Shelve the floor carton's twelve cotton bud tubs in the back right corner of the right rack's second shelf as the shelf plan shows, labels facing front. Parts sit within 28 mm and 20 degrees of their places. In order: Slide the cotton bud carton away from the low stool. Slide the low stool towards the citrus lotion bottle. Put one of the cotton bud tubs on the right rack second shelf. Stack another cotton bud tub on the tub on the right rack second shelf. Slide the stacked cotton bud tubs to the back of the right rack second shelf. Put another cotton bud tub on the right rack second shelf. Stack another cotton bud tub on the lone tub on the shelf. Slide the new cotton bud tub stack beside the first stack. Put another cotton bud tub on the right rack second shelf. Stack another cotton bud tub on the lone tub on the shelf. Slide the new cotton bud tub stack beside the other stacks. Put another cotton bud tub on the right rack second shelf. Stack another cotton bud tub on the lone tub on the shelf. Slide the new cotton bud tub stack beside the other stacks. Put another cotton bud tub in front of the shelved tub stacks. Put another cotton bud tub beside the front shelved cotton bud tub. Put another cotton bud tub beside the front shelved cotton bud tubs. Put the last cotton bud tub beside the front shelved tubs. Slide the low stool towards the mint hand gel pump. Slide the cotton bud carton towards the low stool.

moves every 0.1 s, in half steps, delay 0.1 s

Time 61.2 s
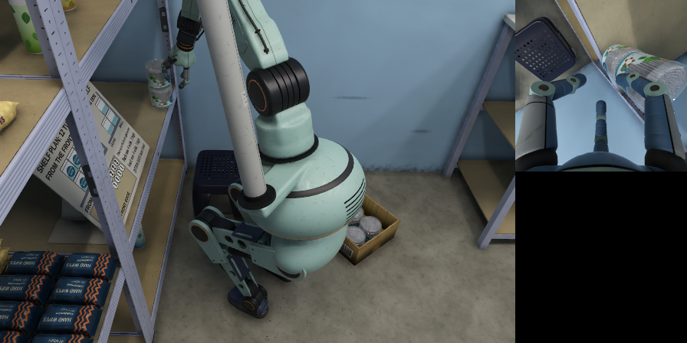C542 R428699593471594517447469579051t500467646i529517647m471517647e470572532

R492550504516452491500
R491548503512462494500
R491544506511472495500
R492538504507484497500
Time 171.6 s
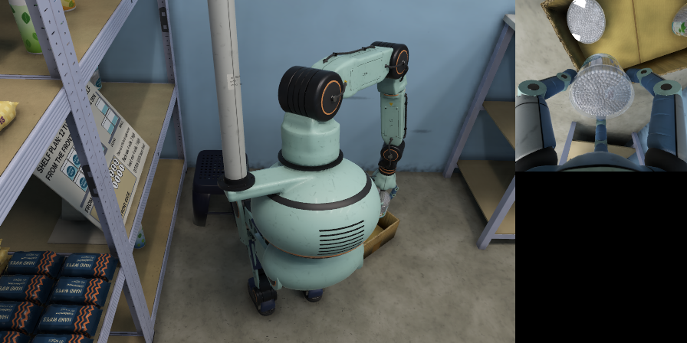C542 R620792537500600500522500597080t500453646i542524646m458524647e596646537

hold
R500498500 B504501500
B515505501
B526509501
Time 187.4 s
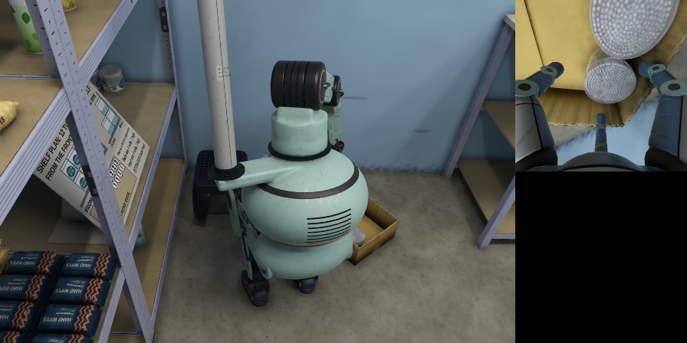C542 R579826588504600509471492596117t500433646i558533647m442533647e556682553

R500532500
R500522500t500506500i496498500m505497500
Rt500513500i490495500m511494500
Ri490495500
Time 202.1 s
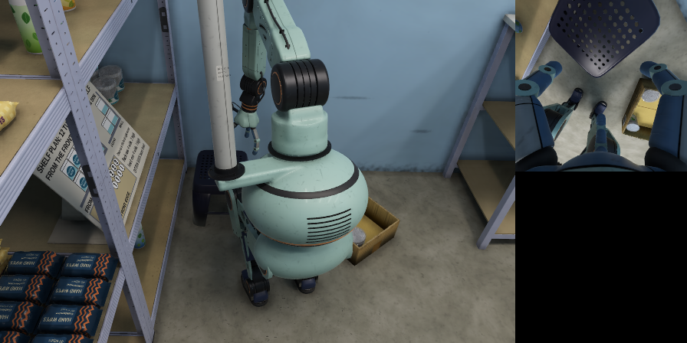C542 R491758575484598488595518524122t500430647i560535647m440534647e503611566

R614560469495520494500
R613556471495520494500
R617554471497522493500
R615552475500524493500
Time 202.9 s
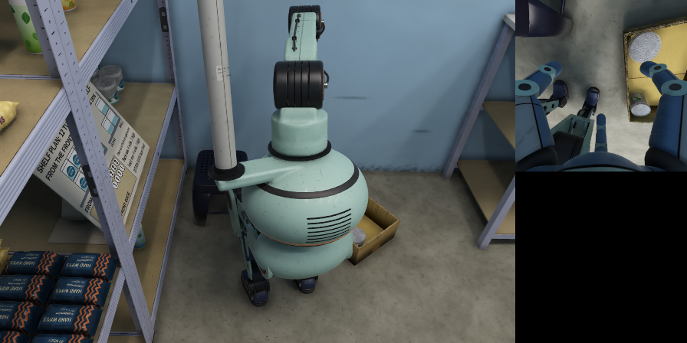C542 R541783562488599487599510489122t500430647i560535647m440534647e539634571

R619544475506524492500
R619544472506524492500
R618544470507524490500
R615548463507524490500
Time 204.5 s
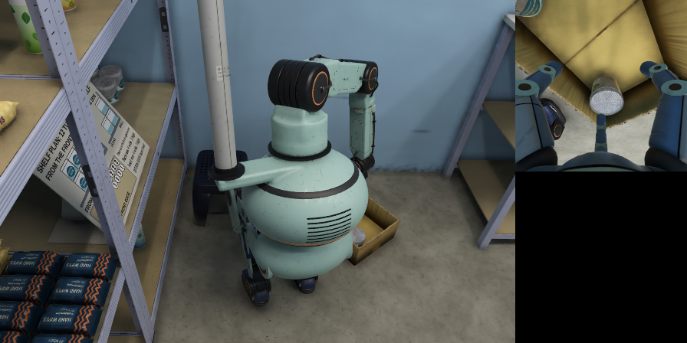C542 R597814543500600500587500451122t500430647i560535647m440534647e580666548

B483502499
B469504497
B462506496
B464506497
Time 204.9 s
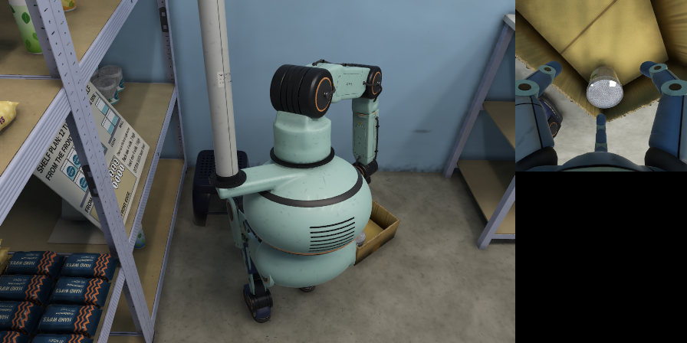C542 R599814533500600500587500451122t500430647i560535647m440534647e582666541

B476504498
hold
hold
hold
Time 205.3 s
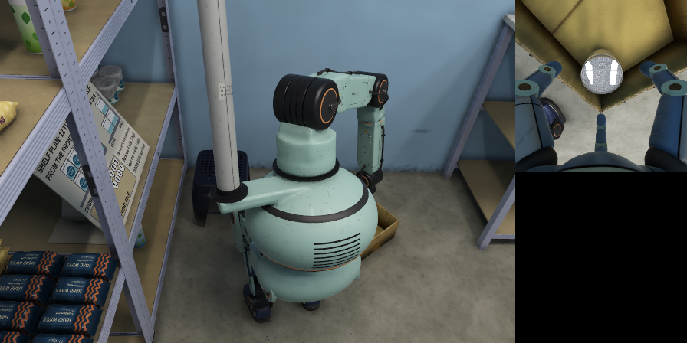C542 R601814524500600500587500450122t500430647i560535647m440534647e584666529

hold
hold
hold
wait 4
R502514504
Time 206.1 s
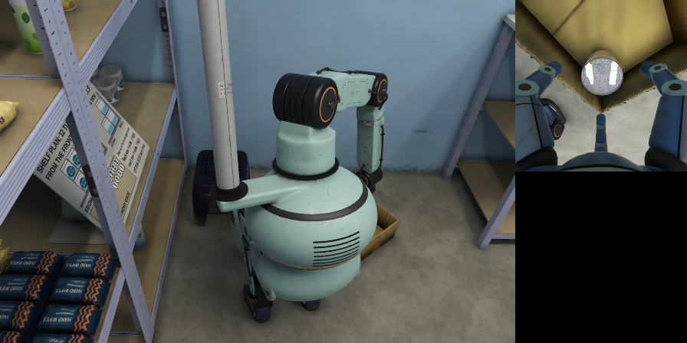C542 R601814525500600500587500450122t500430647i560535647m440534647e584666530

R504528505
R502544504
R502554504
R502552501
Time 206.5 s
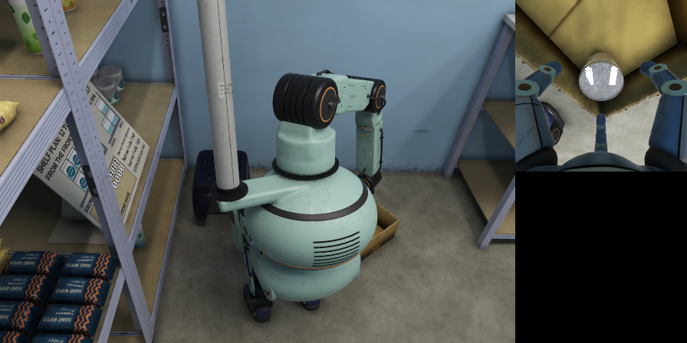C542 R601820525500600500587500450122t500430647i560535647m440534647e582672528

R502542501
R501540503
R502538504
R502530501
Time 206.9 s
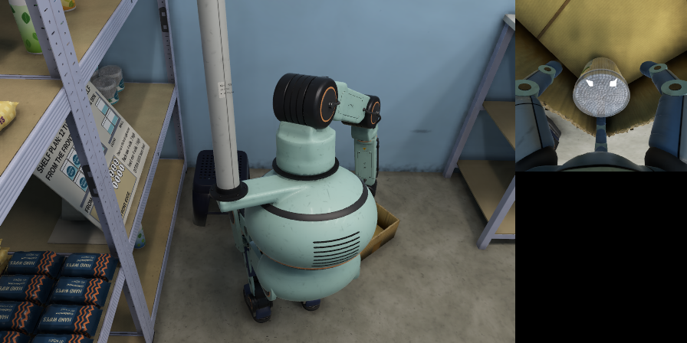C542 R601830525500600499587500450122t500430647i560535647m440534647e580683523

R502518501t500508500i495497500m505497500
R502510501t500514500i489494500m511494500
Rt500512500i489494500m511494500
Rt500507500i490494500m511494500
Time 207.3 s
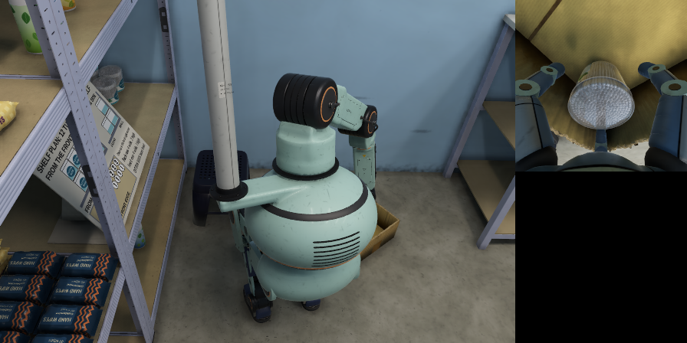C542 R601834526500600500587500450111t500438647i555532647m445532647e578688520

Rt500503500i490494500m498501500
Rt500503500i490494500
Rt500505500i490494500
Rt500508500i496497500
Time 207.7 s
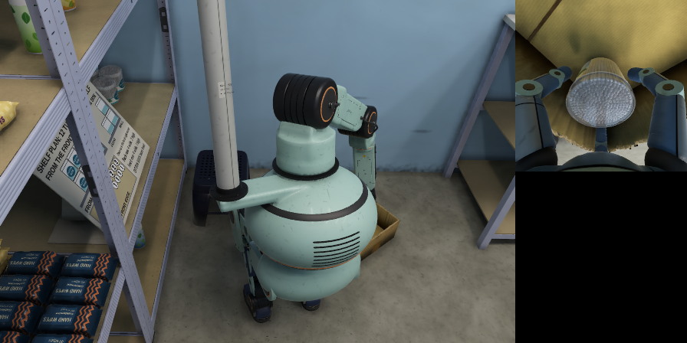C542 R601834526500600500587500450093t500445647i543525647m449530647e578688520

Rt500509500i500499500
Rt500511500i501501500
Rt500501499i494497499m506497500
Rt500504499i487493498m513492500
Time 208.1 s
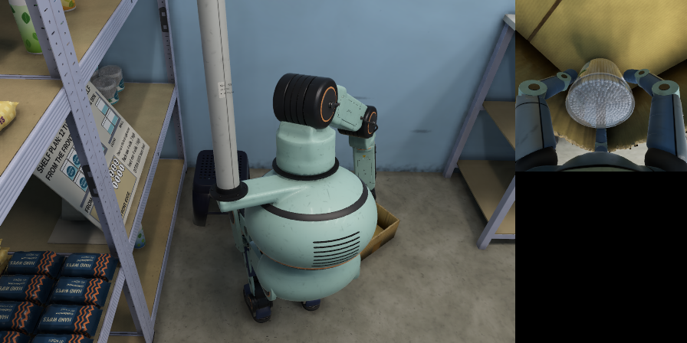C542 R601834526500600500587500450086t500454647i540523647m447531646e578688520

Rt500508498i481489495m519489499
Ri483491496
Rm517492499
Ri484493496
R500498500
R500492500
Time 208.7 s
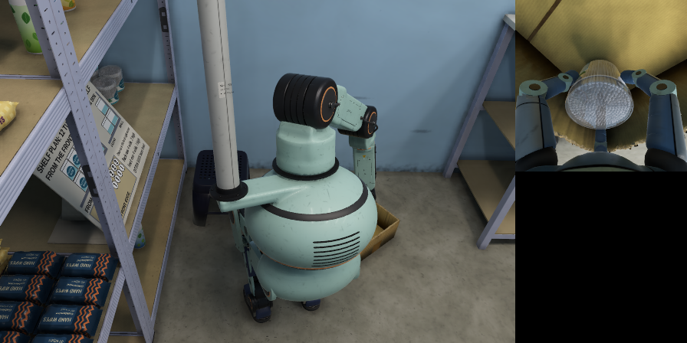C542 R601834526500600500587500450079t500456646i536519646m450527646e578688520

R500482500
R499468502
R500450500
R500422500
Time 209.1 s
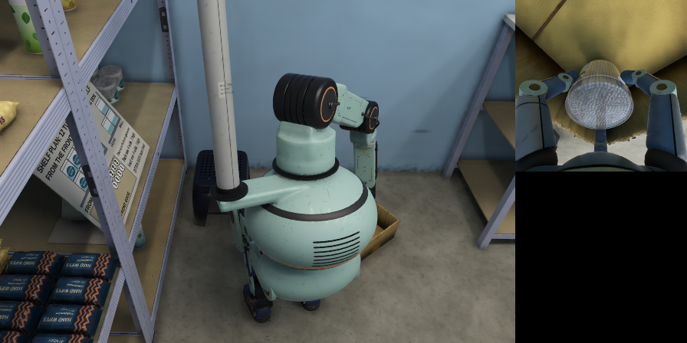C542 R601831526500600500587500450079t500455646i536519646m450527646e579684522

R498400499
R498384499
R498382496
R498402496
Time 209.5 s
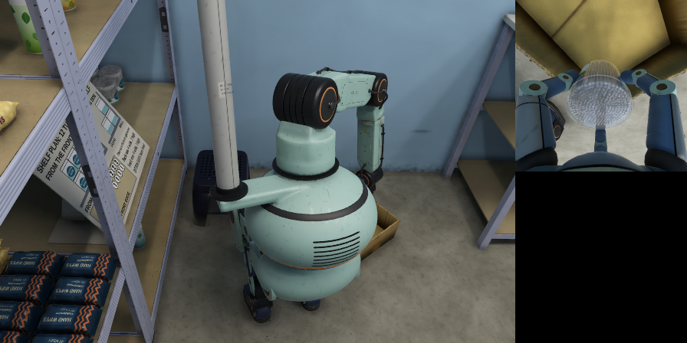C542 R602810526501600500587500450079t500456646i536519646m450527646e584662531

R498432496
R497468498
hold
hold
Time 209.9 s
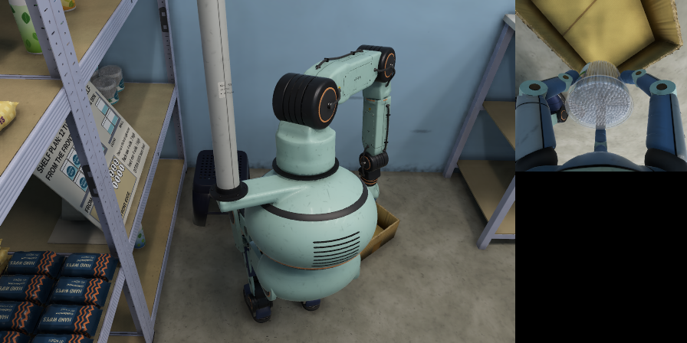C542 R601795526501600500587500450079t500456646i536519646m450527646e586647534

Ri484494496
R497498501
R488492511499494502500
R476482525499488502500
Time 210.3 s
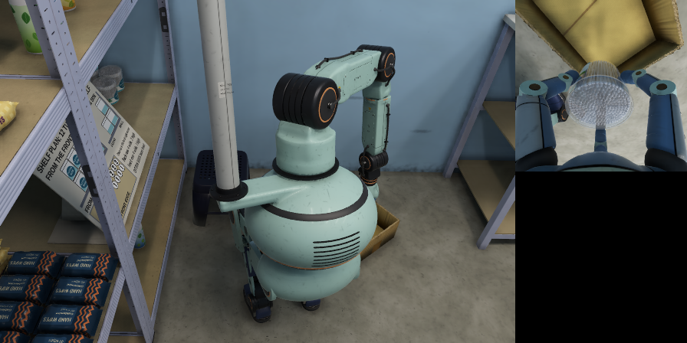C542 R601795526500600500587500450079t500456646i536519646m450527646e586647534

R456468543498480503500
R433456558498472506500
R417448564498466506500
R407442565497464505500
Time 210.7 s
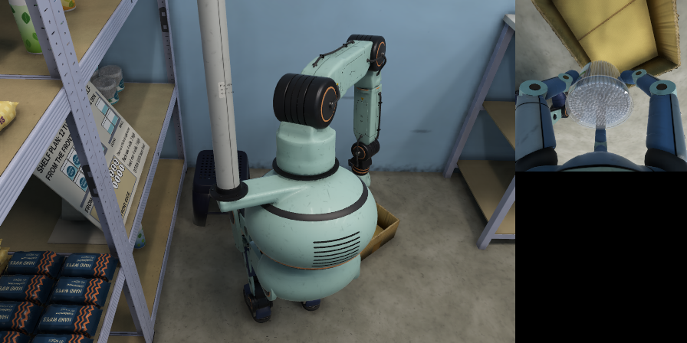C542 R591788535498600499593502464079t500456646i536519646m450527646e577640541

R399438562497462505500
R398438553497462505500
R394438548499460504500
R393440543499460504500
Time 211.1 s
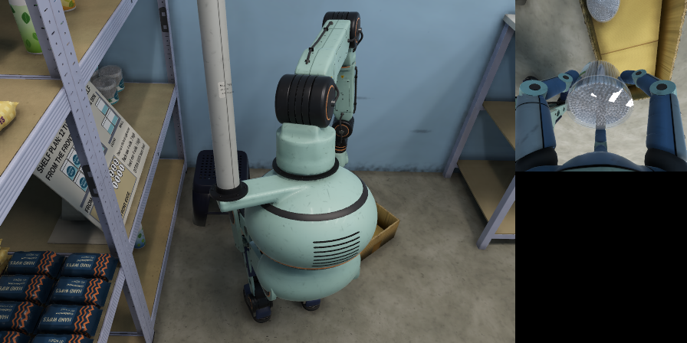C542 R570775548495600495600504492079t500456646i536519646m450527646e558627549

R388438539499458504500
R387440534501460503500
R386440528501460503500
R384440524502460504500
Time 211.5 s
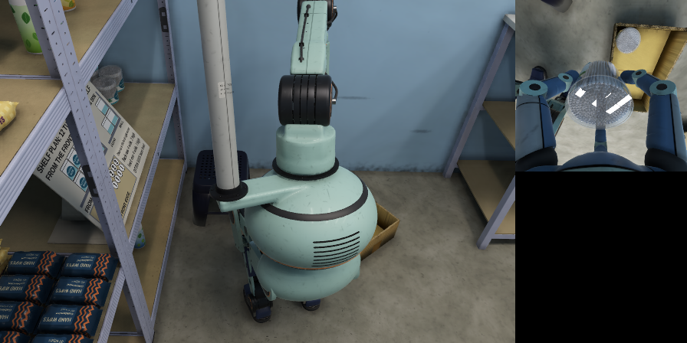C542 R546762557495600494597506523079t500456646i536519646m450527646e538613551

R384442520502460504500
R382442516503458502500
R383444512503460502500
R382446509503462502500
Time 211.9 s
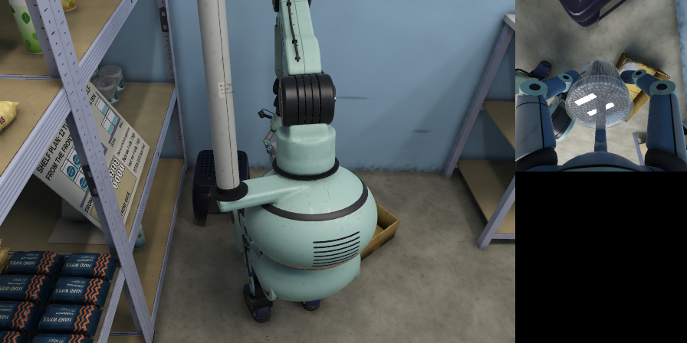C542 R520749562496600495585506553079t500456646i536519646m450527646e520601548

R380446505502462504500
R378448501502464504500i483495496m518493499
R377450498502468504500
R377452495502470504500
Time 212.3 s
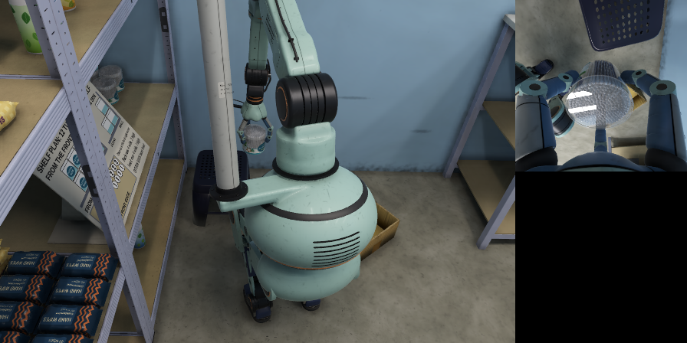C542 R494737563495600496566506575079t500456646i536519646m450528646e504592540

R375452491501470503500
R375450487499472502500
R380452483500474500500
R378450479500476500500
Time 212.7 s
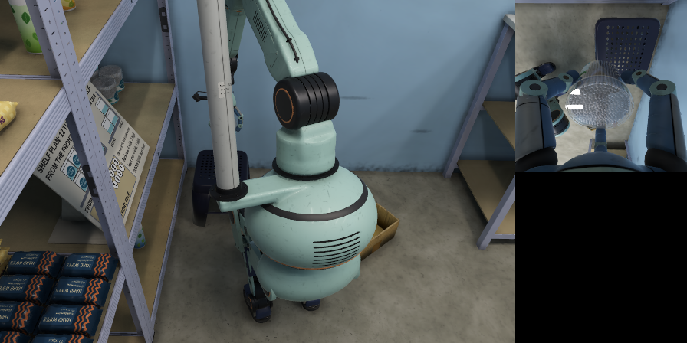C542 R467726562495600496548506588079t500456646i536520646m450528646e492586532

R379448475501478498500
R384446474503480499500
R383444473504480498500
R384448478505482496500
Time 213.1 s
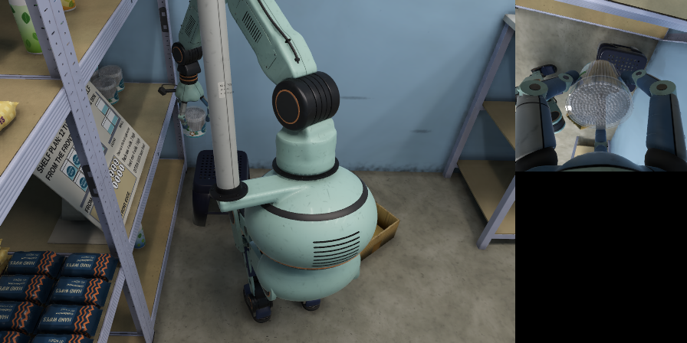C542 R440715557497600497532504595079t500456646i536520646m450528646e481583524

R382462502504486498500
R387480527503490499500
R405502546
R424518554
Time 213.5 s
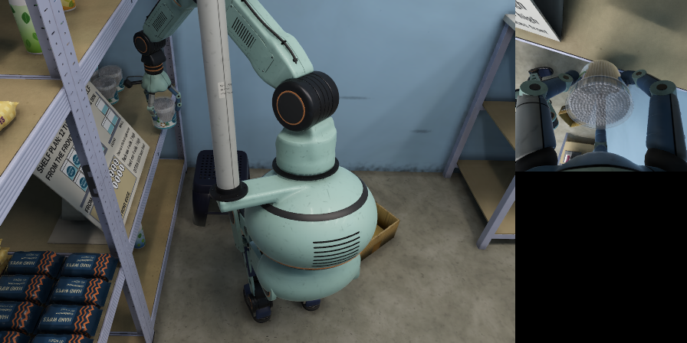C542 R415707557500600499521501598079t500456646i536520646m450528646e470589519

R447530549502500501500
R467536533
R484532516
R495524507
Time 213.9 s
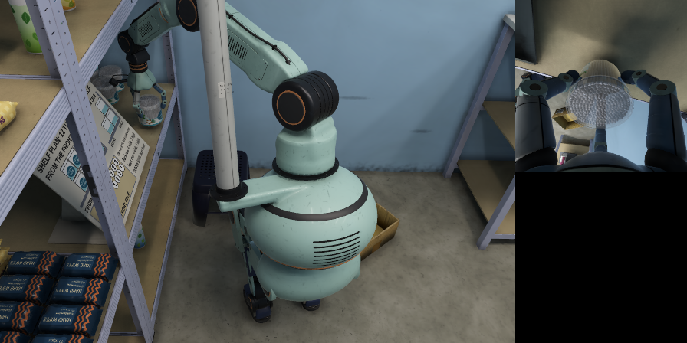C542 R402712567501600499520501598079t500456646i536520646m450528646e463607522

R501514503
R502508501
R500504500
hold
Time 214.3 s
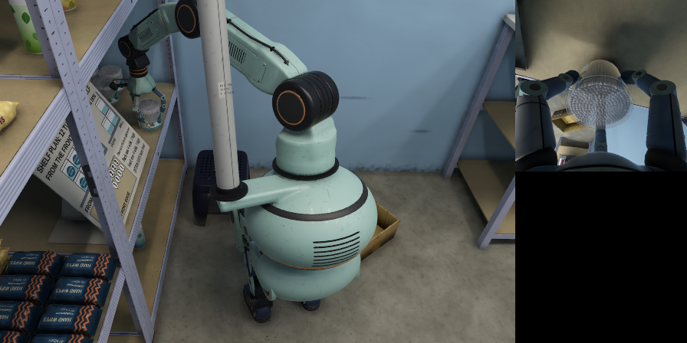C542 R402716568500600500520500598079t500456646i536520646m450528646e462610523

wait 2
Rt500504499i492497498m509497500
Rt500501500i499500500m500500501
Rt500498500i502501500m498501500
Rt500496500i503502500m497502500
